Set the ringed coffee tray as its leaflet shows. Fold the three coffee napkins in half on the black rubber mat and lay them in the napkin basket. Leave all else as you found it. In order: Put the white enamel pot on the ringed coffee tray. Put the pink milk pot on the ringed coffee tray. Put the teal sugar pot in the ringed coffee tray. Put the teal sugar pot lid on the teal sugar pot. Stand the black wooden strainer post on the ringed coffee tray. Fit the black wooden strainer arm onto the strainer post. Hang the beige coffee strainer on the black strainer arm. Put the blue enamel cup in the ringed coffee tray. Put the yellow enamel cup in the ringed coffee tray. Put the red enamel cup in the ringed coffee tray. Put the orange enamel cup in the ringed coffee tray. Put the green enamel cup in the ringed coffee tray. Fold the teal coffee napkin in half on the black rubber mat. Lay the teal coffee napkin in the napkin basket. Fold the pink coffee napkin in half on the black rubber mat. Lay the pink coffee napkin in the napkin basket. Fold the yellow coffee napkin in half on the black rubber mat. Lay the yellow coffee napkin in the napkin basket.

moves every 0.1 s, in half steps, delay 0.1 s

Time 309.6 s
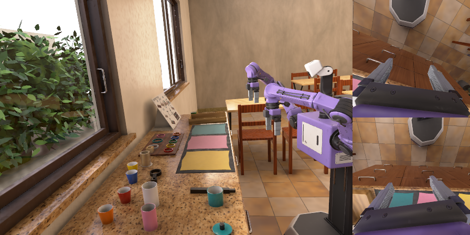C514 R624586661500600500505500400094e683574703 L618611563500600500505500400094e669574499

hold
R500498500 L500498500
R500490500e500490500 L500490500e500490500
R500480500e500480500 L500480500e500480500
R500468500e499468502 L500468500e500468500
R500458500e500460500 L500458500e500458500
R500448500e503450497 L500448500e502452501
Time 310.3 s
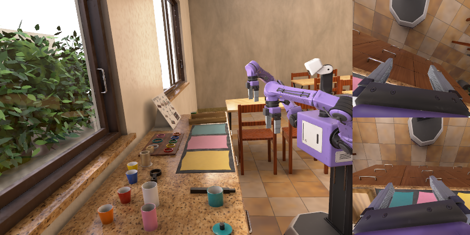C514 R624583661500600500505500400094e683571703 L618608563500600500505500400094e669570499

R501440498e505442491 L500440500e503448503
R501442498e504444493 L501442498e503448503
R501446498e503448497 L501446498e502450501
R500450500e500452500 L500452500e500452500
R499454502e500454503 L500454500e498452499
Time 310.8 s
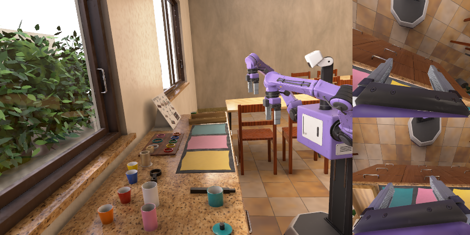C514 R624569661500600500505500400094e683557702 L618594563500600500505500400094e669557499

R499454502e500452503 L500454500e498452499
R500452500e502450501 L500450500e500450500
R503448500e501448498 L500448500e500450500
R501450498e500452500 L502450501e500450500
R500452500e499454502 L502454501e500452500
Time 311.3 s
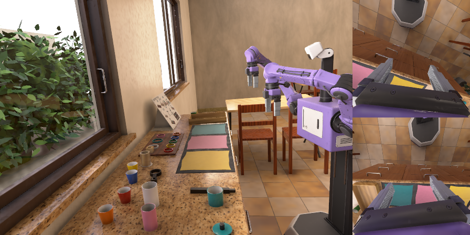C514 R624558661500600500505500400094e683545702 L618583563500600500505500400094e669545499

R500452500e500452500 L500452500e500452500
R500452500e500452500 L500452500e500452500
R500450500e500450500 L500450500e500452500
R500450500e500450500 L500450500e500450500
R500450500e500450500 L500450500e500450500
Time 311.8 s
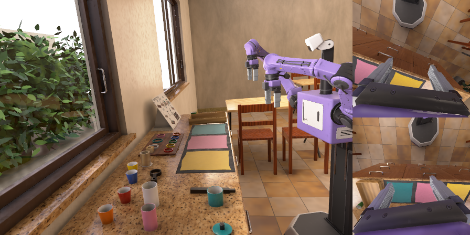C514 R624547661500600500505500400094e683534702 L618572563500600500505500400094e669534499

R500450500e500452500 L500450500e500450500
R500452500e499454502 L500452500e500452500
R500452500e500452500 L500452500e500452500
R500452500e502452501 L500452500e500452500
R500452500e502452501 L501452498e500452500
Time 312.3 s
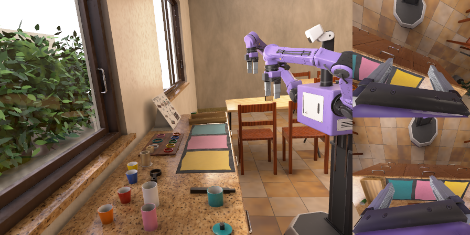C514 R624535661500600500505500400094e683523702 L618561563500600500505500400094e669523499

R500452500e499452502 L501452498e501452498
R500454500e499454504 L500454500e500452497
R500460500e496458507 L500460500e498454496
R500470500e497466510 L500470500e497462495
R501480498e498478506 L500480500e498476496
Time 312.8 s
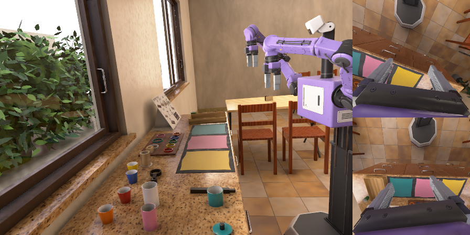C514 R624525661500600500505500400094e683513703 L618551563500600500505500400094e669512499

hold
R500496500
hold
hold
hold
B501500501
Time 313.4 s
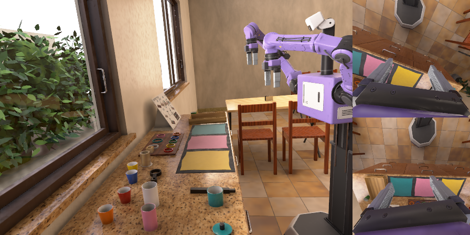C514 R624524661500600500505500400094e683512703 L618549563500600500505500400094e669511499

B503500507
B507500518
B512500529
L497502495 B516501540
R494502495 B520501549
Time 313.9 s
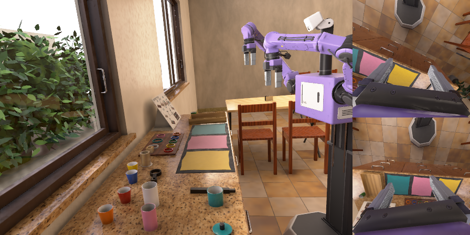C514 R615523653500600500513500401094e669512699 L617549555500600500513500401094e672511494

B524501557
R498500496 B527502564
B529502571
R498498496 B531502574
L501500496 B532502576
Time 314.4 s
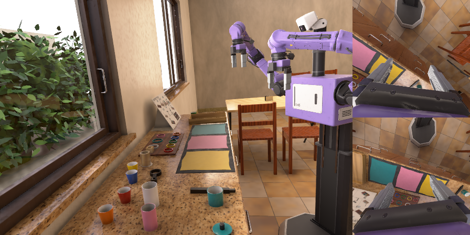C514 R589524623500600500537500407094e630512681 L615549528500600500537500407094e684511483

B533503579
B533503579
B532502576
B530502571
B528502568
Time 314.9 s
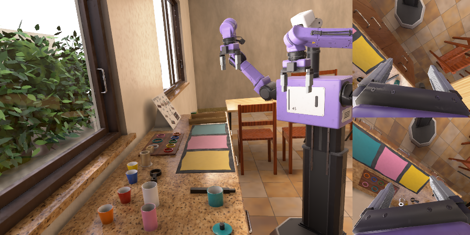C514 R569524580500600500562500422094e592512648 L622549497500600500562500422094e701511474

B525502562
L502498501 B522502553
B519501544
R502500504 B515501534
R500500506 B510501525
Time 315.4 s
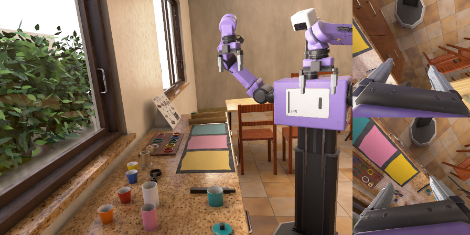C514 R563524550500600500576500435094e573512622 L631549478500600500576500435094e713511471

L500498506 B506501514
R502498507 L499498507 B504501505
B511501500
L499500502 B523501500
B536500497
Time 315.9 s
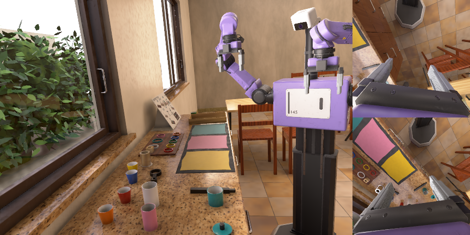C514 R561523544499600499578500437094e568512614 L631548475500600499578500437094e712511467

B547500495
B556500496
B561500497
B562500496
B561500497
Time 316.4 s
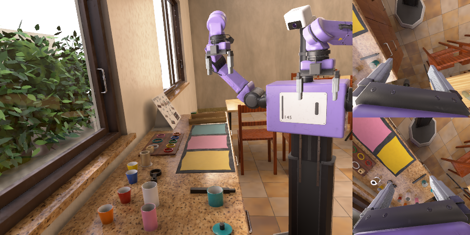C514 R541524519500600500578500437094e549512591 L610549450500600500577500437094e692511444

B558500497
B551500497
B541500497
B530500498
B517500498
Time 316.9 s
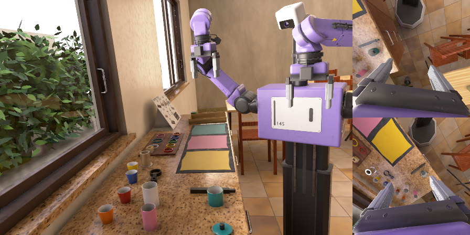C514 R524524499500600500577500437094e534512572 L593549430500600500577500436094e676511424

hold
hold
hold
hold
hold
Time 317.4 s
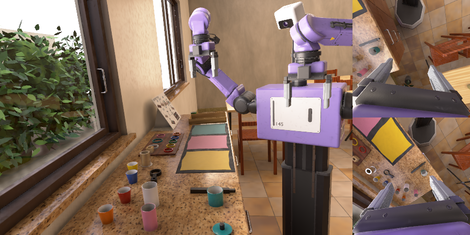C514 R525523501500600500577500436094e533512572 L593549431500600499577500436094e674511423

hold
hold
hold
R499502502500496500500
R494508498500492500500
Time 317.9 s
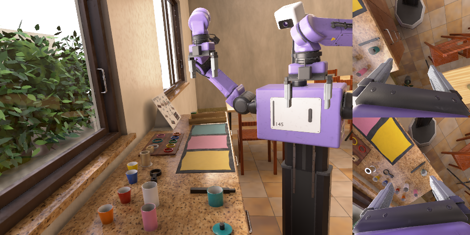C514 R524524500500600500578500437094e533512571 L593549430500600500577500436094e675511423

R485516493503484500500
R481524492503476500500
R475530489503468500500
R472536489503464500500
R471538488504460501500
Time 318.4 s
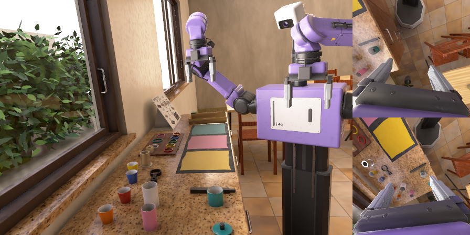C514 R520528498500600501587501451094e529515570 L593549430500600500577500436094e675511423

R469538487504460501500e476522488
R468538486504460501500e481518489
R469538487504460501500e482518487
R469538487504460501500e481520489
R469538487503460500500e481522489
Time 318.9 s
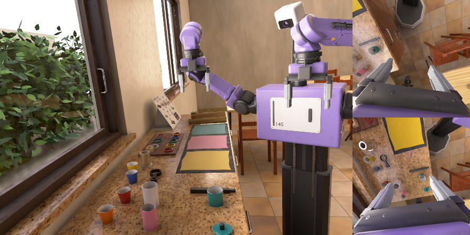C514 R513537495498600505598502481094e523520567 L593549430500600500577500436094e675511423

R469538487504460498500e482520487
R469538487504460501500e482522487
R468538486504460501500e482522487
R468538486504460501500e483522489
R468538486504460501500e483522489
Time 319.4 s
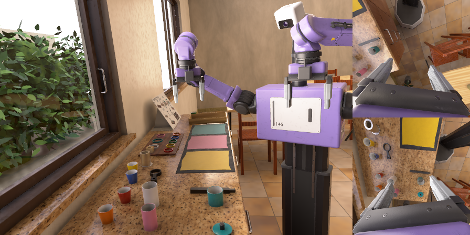C514 R505547492496600508599502516094e518526563 L593549430500600500577500436094e675511423

R468540486503460503500e485522490
R468540486503460503500e487522491
R468540486503460503500e488522490
R469540484503460503500e488522490
R469540484503460503500e486522488
